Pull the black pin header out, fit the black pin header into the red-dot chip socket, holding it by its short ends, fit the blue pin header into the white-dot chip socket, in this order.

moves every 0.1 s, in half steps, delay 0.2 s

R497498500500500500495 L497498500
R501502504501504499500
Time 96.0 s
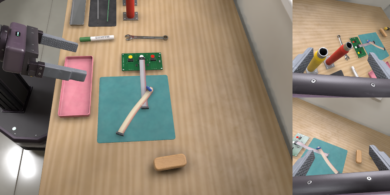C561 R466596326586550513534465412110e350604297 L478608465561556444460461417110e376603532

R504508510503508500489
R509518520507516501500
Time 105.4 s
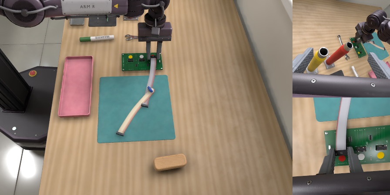C561 R509668387501597474400500494024e423599372 L478608465561556444460461417110e376603532

hold
hold
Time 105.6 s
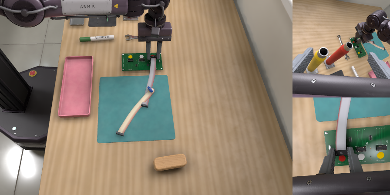C561 R509668387502597474400500494024e423599372 L478608465561556444460461417110e376603532

hold
R496500499
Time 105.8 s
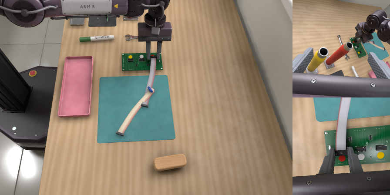C561 R509668387502597474400500494024e423599372 L478608465561556444460461417110e376603532

R496504499
R496508499
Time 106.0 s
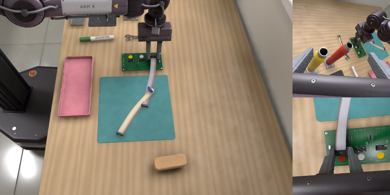C561 R509668387502597474400500494024e423599372 L478608465561556444460461417110e376603532

R496514499
R496518499
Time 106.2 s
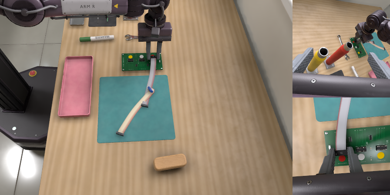C561 R509668387502597474400500494024e424598372 L478608465561556444460461417110e376603532

R496522499
R496522499
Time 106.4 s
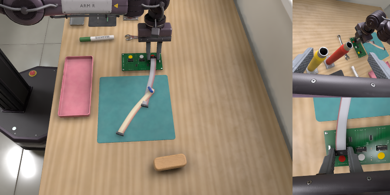C561 R509669387502597474400500494024e424598373 L477608465561556444460461417110e376603532

R496520499
hold
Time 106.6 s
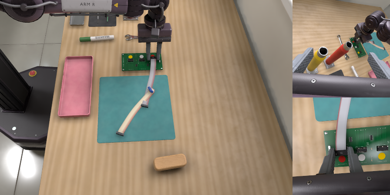C561 R509670387502596474400500494024e425595374 L477608465561556444460461417110e376603532

R496512499
R496504499
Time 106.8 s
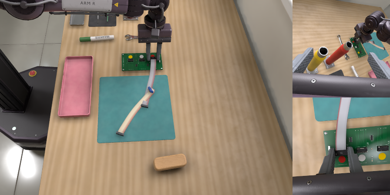C561 R509670387502596474400500494024e425595374 L477608465561556444460461417110e376603532

R496498499
R496494499
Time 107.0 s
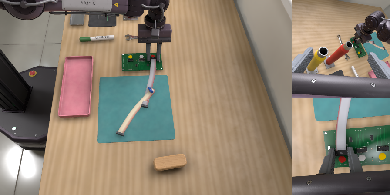C561 R509670387501596474400500494024e425597373 L478608465561556444460461417110e376603532

R496492499
hold
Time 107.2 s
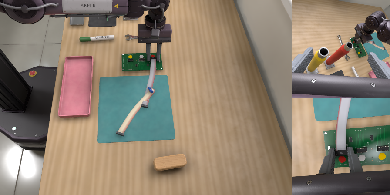C561 R509670387501597474400500494024e424598373 L478608465561556444460461417110e376603532

hold
R496492499500500500510
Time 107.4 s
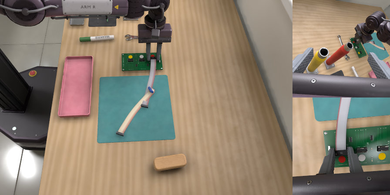C561 R509670387501597474400500494024e424599372 L478608465561556444460461417110e376603532

R496492499500500500507
hold
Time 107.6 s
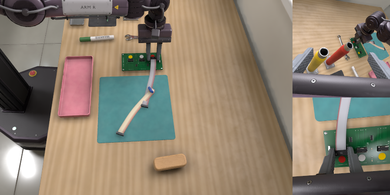C561 R509670387501597474400500494024e424599372 L478608465561556444460461417110e376603532

hold
hold
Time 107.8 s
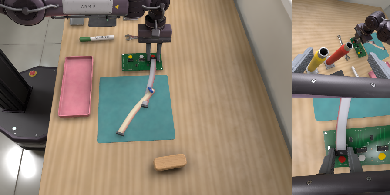C561 R509670387501597474400499493024e424598373 L478608465561556444460461417110e376603532

hold
hold
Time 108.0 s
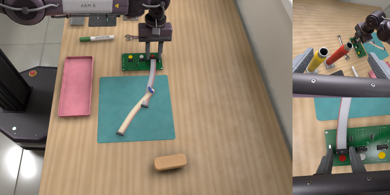C561 R510669387501597474400500493031e424598373 L478608465561556444460461417110e376603532

hold
hold
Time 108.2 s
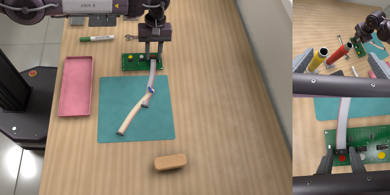C561 R510669387501597474400500494031e424598373 L478608465561556444460461417110e376603532

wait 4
R493498496
hold
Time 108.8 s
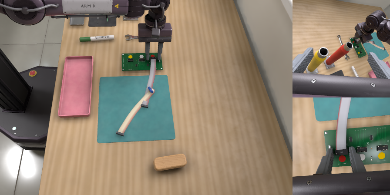C561 R510669387501597474400499494031e424598373 L478608465561556444460461417110e376603532

hold
hold
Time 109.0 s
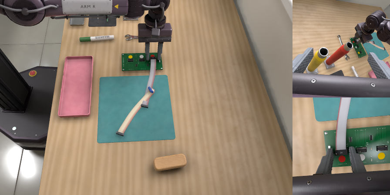C561 R509669387501597474400499494031e424599372 L478608465561556444460461417110e376603532

R496480499
R494464500500498500500
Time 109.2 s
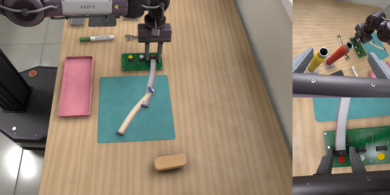C561 R509669387501597474400499494031e424599372 L478608465561556444460461417110e376603532

R494456494500490503500
R494458489500480506500
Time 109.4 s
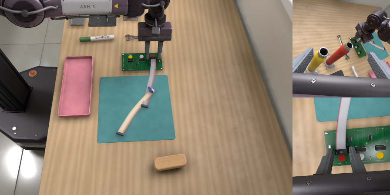C561 R509665387501597474400500493031e423600371 L478608465561556444460461417110e376603532

R494472483500474508500
R494488480499468510500
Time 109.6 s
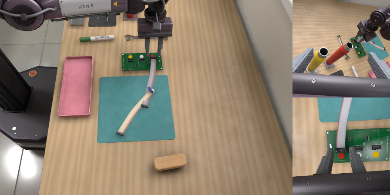C561 R509661386501597474401498486031e423601369 L478608465561556444460461417110e376603532

R497494480499466513500
R496496479499466513500
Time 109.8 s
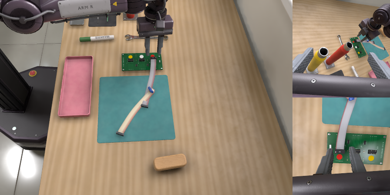C561 R509659384501597474404494474031e423602368 L478608465561556444460461417110e376603532

R494496480500466511500
R494498480500466511500e503498494
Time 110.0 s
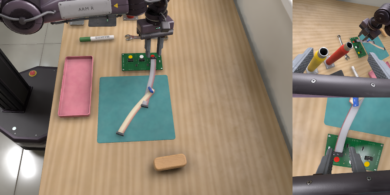C561 R509659382499596473408489461031e423600367 L478608465561556444460461417110e376603532

R494498480500466511500e506494494
R496498479499466510500e507490493
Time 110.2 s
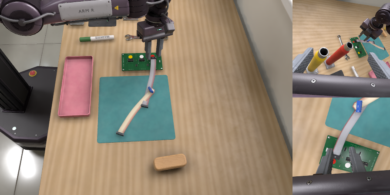C561 R509659381499596473413486452031e423601367 L478608465561556444460461417110e376603532

R496496479499466510500e507488493
R496498479499466513500e508488494
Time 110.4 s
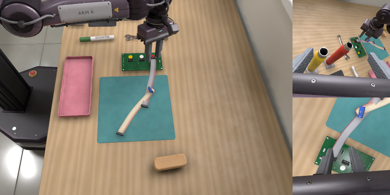C561 R509659378498596472423481439031e424601365 L478608465561556444460461417110e376603532

R496498479499466513500e508486494
R494496480500466511500e510486493
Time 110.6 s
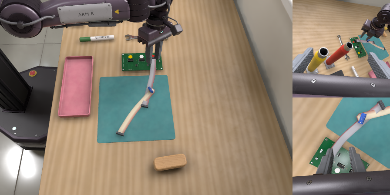C561 R508659376497596472433477429031e424600364 L478608465561556444460461417110e376603532

R494496480500466511500e508486491
R496498479500468511500
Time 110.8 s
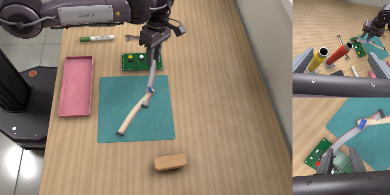C561 R508659374497596471444474421031e425600363 L478608465561556444460461417110e376603532

R496496479499466510500
R496496479499466510500
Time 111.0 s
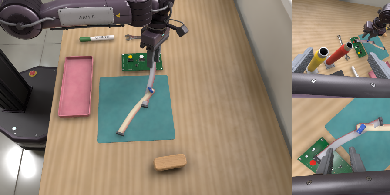C561 R508659372496595470456472415031e425599362 L478608465561556444460461417110e376603532

R494498480500466511500
R496498479499466513500
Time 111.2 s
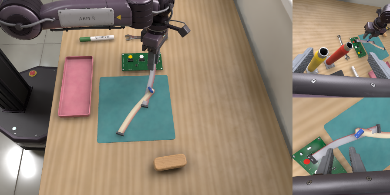C561 R508659370497595469469470410031e425599361 L478608465561556444460461417110e376603532

R496496479499466513500
R496496479500466511500
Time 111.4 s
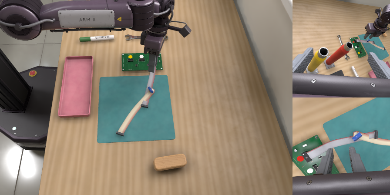C561 R508659367496595468482468407031e426597360 L478608465561556444460461417110e376603532

R494498480500466511500
R494496480499466510500
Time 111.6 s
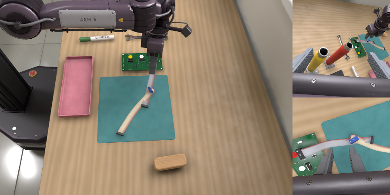C561 R508658366496595468493468406031e427596360 L478608465561556444460461417110e376603532

R496496479499468510500
R496498479500468511500
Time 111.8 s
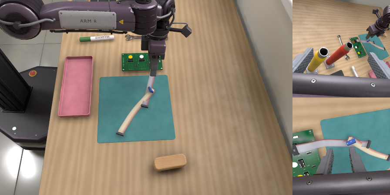C561 R508658364496594467507467406031e427595359 L478608465561556444460461417110e376603532

R494498483500472511500
R494496486500476508500
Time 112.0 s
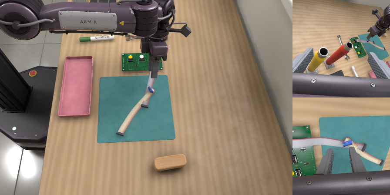C561 R508658362497594466520467408031e427595358 L478608465561556444460461417110e376603532

R494496489500482506500
R496498493500488503500
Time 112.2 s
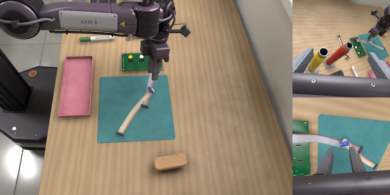C561 R508658360496594466533469411031e428593357 L478608465561556444460461417110e376603532

R496498496
hold
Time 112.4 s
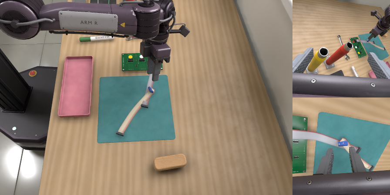C561 R508658359497594465538469413031e428593356 L478608465561556444460461417110e376603532

R496498499500500500500
hold
hold
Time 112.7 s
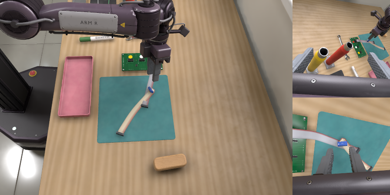C561 R508658359497594465539469413031e428593356 L478608465561556444460461417110e376603532

R493506493501500499500
R493516487504502499500
R493528482506502497500
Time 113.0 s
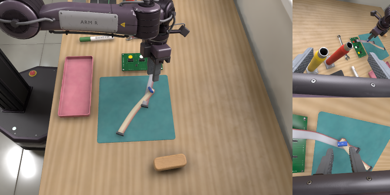C561 R508658359497594465538469413031e428592356 L478608465561556444460461417110e376603532

R494534480506502497500
R493534482
